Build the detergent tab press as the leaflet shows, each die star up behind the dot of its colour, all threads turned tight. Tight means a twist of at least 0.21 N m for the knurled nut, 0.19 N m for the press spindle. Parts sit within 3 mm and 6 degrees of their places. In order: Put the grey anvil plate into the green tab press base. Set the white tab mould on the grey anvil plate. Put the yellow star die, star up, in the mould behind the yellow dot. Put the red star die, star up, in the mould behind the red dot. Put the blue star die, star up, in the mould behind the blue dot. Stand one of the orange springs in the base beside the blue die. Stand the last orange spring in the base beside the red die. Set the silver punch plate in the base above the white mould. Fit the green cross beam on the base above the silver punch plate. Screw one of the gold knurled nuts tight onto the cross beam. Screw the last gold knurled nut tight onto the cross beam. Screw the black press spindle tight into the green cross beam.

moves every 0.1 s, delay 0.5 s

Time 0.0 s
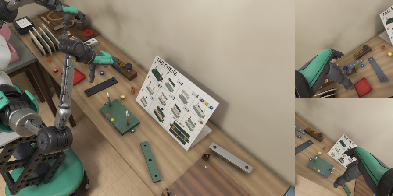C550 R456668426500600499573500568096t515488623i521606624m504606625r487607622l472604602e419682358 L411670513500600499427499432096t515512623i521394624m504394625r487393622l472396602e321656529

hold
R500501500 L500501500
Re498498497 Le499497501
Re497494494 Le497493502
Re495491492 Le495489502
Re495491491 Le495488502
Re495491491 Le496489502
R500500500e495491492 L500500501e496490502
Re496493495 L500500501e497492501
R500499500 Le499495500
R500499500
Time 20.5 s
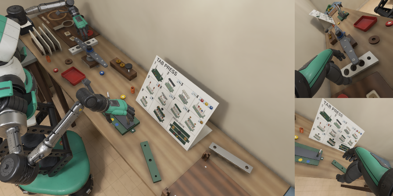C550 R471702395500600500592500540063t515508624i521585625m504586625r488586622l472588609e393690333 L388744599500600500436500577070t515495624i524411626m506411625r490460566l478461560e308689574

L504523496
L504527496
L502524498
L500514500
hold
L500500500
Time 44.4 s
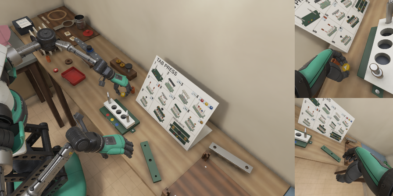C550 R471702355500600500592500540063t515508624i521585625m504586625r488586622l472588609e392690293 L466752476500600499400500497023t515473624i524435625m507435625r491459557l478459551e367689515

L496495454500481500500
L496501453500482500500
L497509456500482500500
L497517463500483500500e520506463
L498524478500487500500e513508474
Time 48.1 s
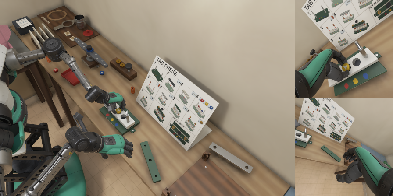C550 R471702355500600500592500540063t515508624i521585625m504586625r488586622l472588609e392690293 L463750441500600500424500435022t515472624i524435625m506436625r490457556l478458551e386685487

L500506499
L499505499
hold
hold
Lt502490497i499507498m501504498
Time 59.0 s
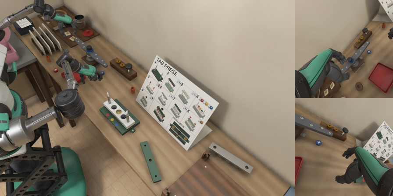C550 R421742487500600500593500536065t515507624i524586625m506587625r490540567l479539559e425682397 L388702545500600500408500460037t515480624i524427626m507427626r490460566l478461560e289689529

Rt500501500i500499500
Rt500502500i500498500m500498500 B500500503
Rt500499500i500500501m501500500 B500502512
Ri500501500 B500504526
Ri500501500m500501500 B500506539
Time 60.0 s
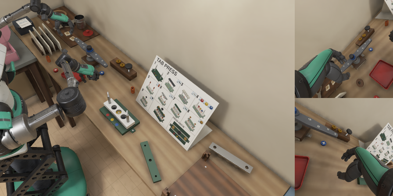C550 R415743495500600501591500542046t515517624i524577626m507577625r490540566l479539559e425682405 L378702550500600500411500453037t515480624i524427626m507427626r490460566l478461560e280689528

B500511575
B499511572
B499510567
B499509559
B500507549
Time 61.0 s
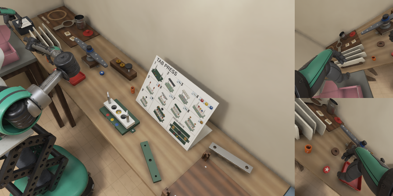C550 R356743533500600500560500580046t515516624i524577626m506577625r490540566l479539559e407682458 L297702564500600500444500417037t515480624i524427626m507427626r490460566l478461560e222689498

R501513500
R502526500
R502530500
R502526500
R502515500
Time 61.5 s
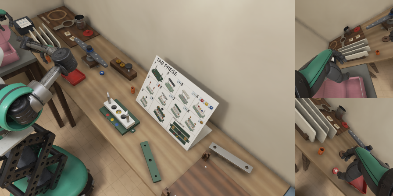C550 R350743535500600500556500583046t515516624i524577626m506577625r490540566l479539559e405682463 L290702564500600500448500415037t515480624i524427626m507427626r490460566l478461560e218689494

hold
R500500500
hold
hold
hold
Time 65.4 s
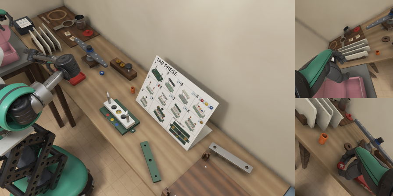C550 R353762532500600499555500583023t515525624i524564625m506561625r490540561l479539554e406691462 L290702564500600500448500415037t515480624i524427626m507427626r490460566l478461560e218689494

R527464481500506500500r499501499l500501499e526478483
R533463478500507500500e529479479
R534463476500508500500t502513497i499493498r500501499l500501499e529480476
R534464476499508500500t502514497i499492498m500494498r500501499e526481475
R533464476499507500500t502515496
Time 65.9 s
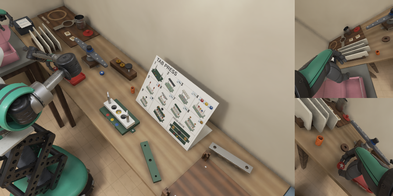C550 R357753529500600500558500581023t515525624i524564625m506561625r490541557l479540552e411686460 L290702564500600500448500415037t515480624i524427626m507427626r490460566l478461560e218689494

R533465476499507500500r500501499
R533467477499508500500m499494497
R528472481499506500500
R520479486500504500500
R511489492
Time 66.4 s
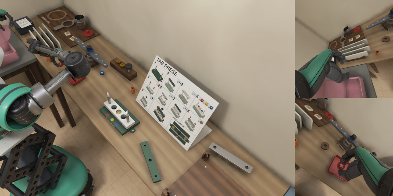C550 R375734517500600500568500573022t515525624i524564626m507561625r490542556l478541551e426676447 L290702564500600500448500415037t515480624i524427626m507427626r490460566l478461560e218689494

R503496497499501499500t501509498i498493498m500497499
R500500500
Rt501510498
hold
hold
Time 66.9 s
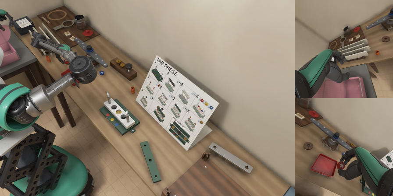C550 R387721508500600501575500566022t515526624i525564626m506561625r490543556l478541551e434672435 L290702563500600500448500415037t515480624i524427626m507427626r490460566l478461560e218689494

B500498501
B499493501
B498484500
B496475499
B495467499
B495461500
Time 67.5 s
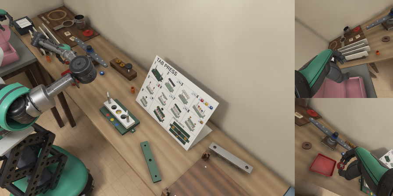C550 R387721508501600499575500566023t515525624i524564626m506561625r490543556l478541551e433672436 L290702564500600500448500415037t515480624i524427626m507427626r490460566l478461560e218689494

B494455500
B493450500
B492446499
B492443499
B492441499
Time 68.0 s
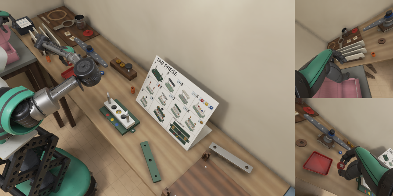C550 R396721500501600499575500566023t515525624i524564626m506561625r490543556l478541551e444672426 L300702556500600500448500415037t515480624i524427626m507427626r490460566l478461560e229689485

B492440500
B492441499
B492443499
B492446499
B493450500
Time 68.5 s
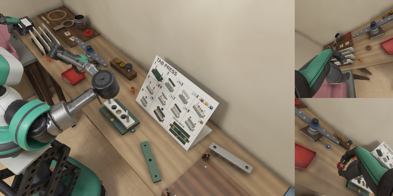C550 R419721482501600499575500566023t515525624i524564626m506561625r490543556l478541551e467672407 L322702537500600500448500415037t515480624i524427626m507427626r490460566l478461560e252689466

B494456500
B495463500
B496470499
Rt500510498 B497477499
B498485500
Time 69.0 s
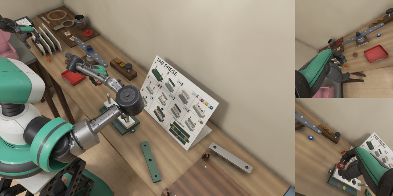C550 R443721461500600499575500566023t515525624i524564626m506561625r490543556l478541551e491672387 L347702517500600500447500415037t515480624i524427626m507427626r490460566l478461560e276689447

hold
hold
hold
hold
hold
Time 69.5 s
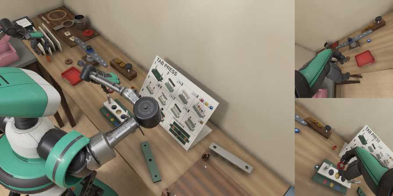C550 R457721450500600500576500566023t515525624i524564626m506561625r490543556l478541551e502672377 L360702506500600500447500415037t515480624i524427626m507427626r490460566l478461560e287689438

hold
R501513499
R500529499
R499543499
R500549499e503520503
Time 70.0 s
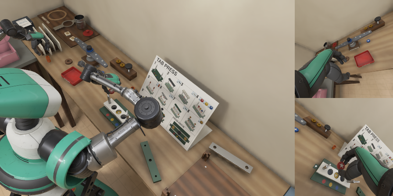C550 R456721450501600499575500566023t515525624i524564626m506561625r490543556l478541551e502672377 L360702507500600500447500415037t515480624i524427626m507427626r490460566l478461560e287689437

R501543498501500501500e500516503
R501531498t501512498
R500516499t501513497i499492497m500496498
Rt501510498i499493498m500497499
R500500500
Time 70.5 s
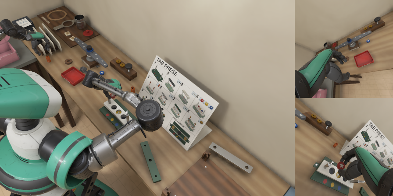C550 R457735450500600499575500566023t515525624i524564626m506561625r490543556l478541551e503679379 L360702506500600500447500415037t515480624i524427626m507427626r490460566l478461560e287689437

hold
R500500499
R499504496
R499508494
R500509496
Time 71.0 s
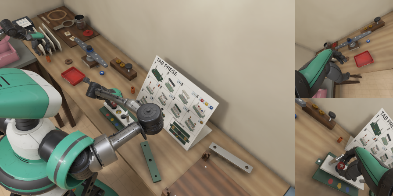C550 R457746449500600500576500566022t515525625i524564625m506561625r490543556l478541551e504682379 L360702506500600500447500415037t515480624i524427626m507427626r490460566l478461560e287688437

R500508498
R500505499
hold
Rt501511497i499492498m500496498
Rt502513497m500495498
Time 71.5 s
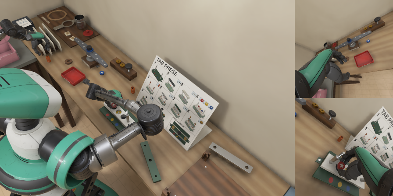C550 R456749448499600500576500565023t515525625i524564625m506562625r490543556l478541551e504684379 L360702506500600500447500415037t515480624i524427626m507427626r490460566l478461560e287688437

Rt501510498i499493498m500496499
Rt500503500i499498500m500499500
Rt500499500i500501500m500501500
Rt500499500i500502500m500502500
Rt500498500i500502500m500502500
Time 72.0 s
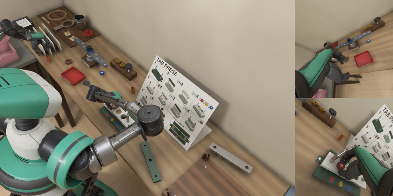C550 R456750447499600500576500565022t515525624i524564626m506562625r490543556l478541551e504684379 L360702506500600500447500415037t515480624i524427626m507427626r490460566l478461560e287688437

Rt500497500i500503500m500503500
Rt500494500i500507500m500508500r500499501l500499501
Rt500493500i500509500m500510500r500499502l501498503
Rt501493500i499508500r500498506l501498505
R500501500t501498500i499506499r500499504
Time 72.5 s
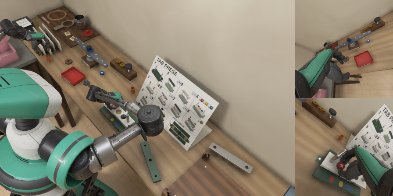C550 R457750447499600500576500565026t515524624i524566626m506564625r490543556l478541551e504684379 L360702506500600500447500415037t515480624i524427626m507427626r490460566l478461560e287688437

R500500500t500503500i500501500m500503500
R500494500i500498500r500498503l500501503
R500488500i500497500r500498503
R500485500m501500500r500499503l500500503
R500486500m500499500
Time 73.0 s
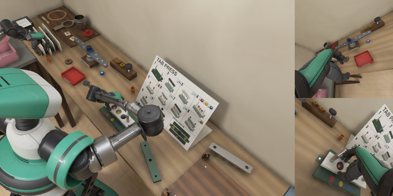C550 R456750447500600500576500565042t515517624i523576625m506572625r490541561l479539555e504685379 L360702506500600500447500415037t515480624i524427626m507427626r490460566l478461560e287688437

R500491500m500498500r500501501
Rr500501501
Rr500501501
hold
Li500499500
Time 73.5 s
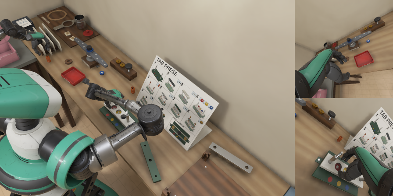C550 R456745447500600500576500566038t515520624i523573625m506574625r490539564l479539559e504682378 L360702506500600500447500415037t515480624i524427626m507427626r490460566l478461560e287688437

Lt515494500i501490500m500495501r500500501
Lt541473492i502465496m500474503r499500517l500500504
Lt551453477i503443482m499449497r496474548l496492530
Lt535439461i502447475m498437483r493422546l487458544
Lt499439455i501466477m498452478r493403514l479425523
Lt487461471i500486487r496425483l485428495
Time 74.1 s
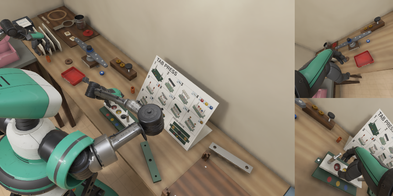C550 R457744447500600500576500566038t515520624i523573625m506573625r490540566l479539559e504682378 L360702506500600500447500415038t519479625i524425626m507426626r490460566l478461560e287688437

Lt490485489i499497497m499490491r500476488l494464487
Lt496499502i500502502m500502502r501497497l499489492
Lt496509511i501512510m500549520r502528515l501505504
Lt488514516i503518513m500598500r505577507l508542514
Lt479519515i503520513m501595457r506595467l517576492
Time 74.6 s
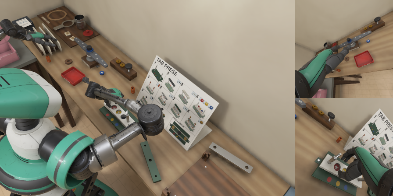C550 R457744447500600500576500566038t515520624i523573625m506573625r490540566l479539559e504682378 L360702506500600500447500415030t563400576i527358599m505353609r482366608l460392597e287688437

Lt478515508i502513507m502555442r505566441l516568461
Lt486509504i501506502r502522452l516532454
Lt495504500i500502500m500501489l506505473
Lt499502500m500500494l500500490
R500497500 L500498500t500502501m500499495r500500498
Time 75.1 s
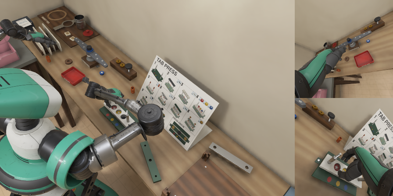C550 R457744447500600500576500566038t515520624i523573625m506573625r490540566l479539559e504682378 L360702506500600500447500415000t547412592i529381618m505448606r488442610l462431604e287688437

R500485500 L500487500501502501500t500501500i500497498r500500498l500499498
R501472499500498500500e502486494 L503478500502505503500t500501500i500497498r500499497l500499499
R510462493500497500500e507481483 L513488501505508505500r500499498
R521459486500496500500e513483470 L524506502508511507500
R532465479500496500500e518488457 L531521503510513507500
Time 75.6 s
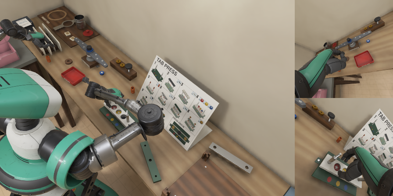C550 R456744447500600500576500566038t515520624i523573625m506573625r490540566l479539559e504682378 L360702506500600500447500415000t533421595i529392623m506460565r490464562l478463556e287688437

R540473475500495500500 L534530504511514507500
R544479472499495500500 L534535504510514507500
R545481472499496499500 L534537504510514507500
R545484472500496499500 L534539505511514506500
R545485471500496500500 L534540505511514506500
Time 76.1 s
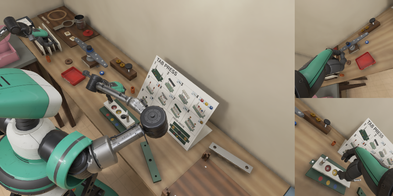C550 R465726442500600501572500569038t515520624i523573625m506573625r490540566l479539559e509674365 L369701508491599512434503425000t533422595i528393624m505460564r490463559l478462555e291686442

R546486470500496500500 L534540505510513506500
R546486471499496500500 L535540505510513506500
R546486471499496500500 L534540505511514506500e521503518
R546486472500495499500 L534540505511514506500e522503518
R546485471500495499500 L533539505511514506500
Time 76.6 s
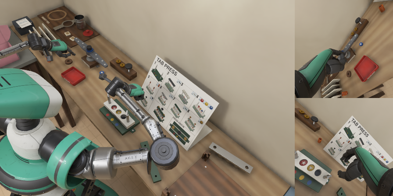C550 R488716427500600501566500575038t515520624i523573625m506573625r490540566l479539559e515679334 L387721511484593534416506445000t533422595i528393624m505460564r490463559l478462555e297687449

R545486471499496500500 L532539505510513506500
R545485471500496500500 L526532505508510505500
R544487472500496500500 L519523503506508503500
R536489477500497499500 L510511502
R526491483499497499500
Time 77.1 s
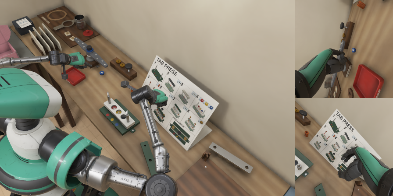C550 R513708411500600500559500581038t515520624i523573625m506573625r490540566l479539559e510685310 L405742514485583554405503469000t533422595i528393624m505460564r490463559l478462555e309689459

R513495491 L499500500501500500500
R504498497
R500500500 L500500500500500500500
L500500501
hold
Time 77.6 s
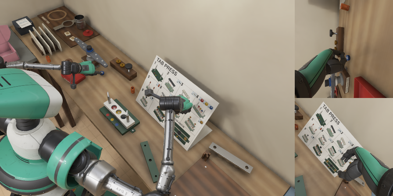C550 R534702398500600500554500584038t515520624i523573625m506573625r490540566l479539559e506688301 L414752516488577563402500481000t533422595i528393624m505460564r490463559l478462555e317693463

hold
L499499500
R499500501
L499500501
hold
hold
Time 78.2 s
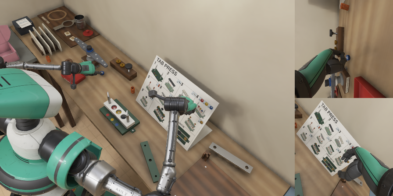C550 R535701397500600500553500585038t515520624i523573625m506573625r490540566l479539559e506688301 L414752516488576563402500481000t533422595i528393624m505460564r490463559l478462555e317693463

hold
L499503507
L499507515
L499510519
L499510519
L499509514
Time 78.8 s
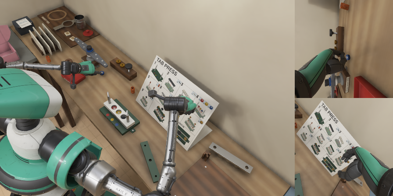C550 R534702398500600500553500585038t515520624i523573625m506573625r490540566l479539559e506688301 L414752516488576563402500481000t533422595i528393624m505460564r490463559l478462555e316693463

L499508509
L500508504
L500508501
L500505499499500500500i501497498
L499504499499500500500i502497498
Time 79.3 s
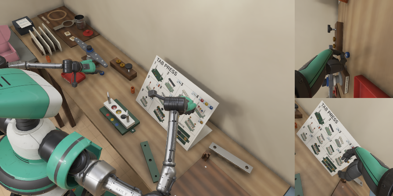C550 R534702398500600500553500585038t515520624i523573625m506573625r490540566l479539559e506688301 L413757524488576563402500481000t533422595i528393624m505460564r490463559l478462555e319694464

Li503497498
Li504497497
L499503499
L497503492i505498497
L495502485i505500497e493497497
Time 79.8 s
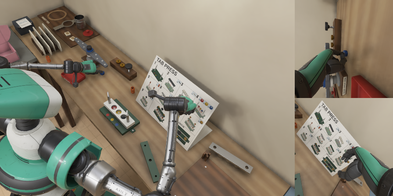C550 R534701397500600500553500585038t515520624i523573625m506573625r490540566l479539559e506688301 L413760526488577563402501481000t533422595i526392624m505460564r490463559l478462555e320695465

L493502480
L492502479i503506500
L492502479i503503501
L493502480i503503502
L492502480
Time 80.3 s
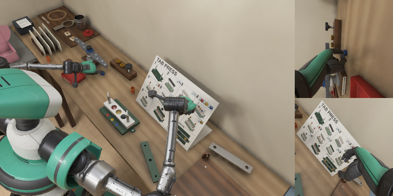C550 R534702398500600500553500585038t515520624i523573625m506573625r490540566l479539559e506688301 L413760524489577563402501481000t533422595i528387619m505460564r490463559l478462555e318695464

L493499480i498500502
L493499481i497500502
L495498482
L497492485
L501486487
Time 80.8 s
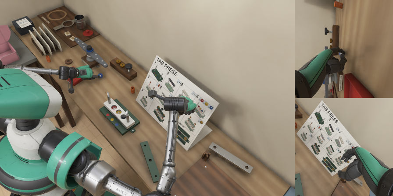C550 R534702398500600500553500585038t515520624i523573625m506573625r490540566l479539559e506688301 L409760513488577563402501481000t533422595i532390619m505460564r490463559l478462555e312696461

L503483485
L503483483
L502480488
L501479495
L500487498
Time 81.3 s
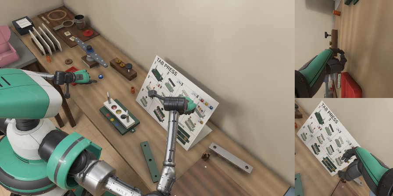C550 R534701398500600500553500585038t515520624i523573625m506573625r490540566l479539559e506688301 L406758504488577563402500481000t533422595i529390621m505460564r490463559l478462555e308695458

L500495500
hold
hold
L503504510e506497504
L507509521
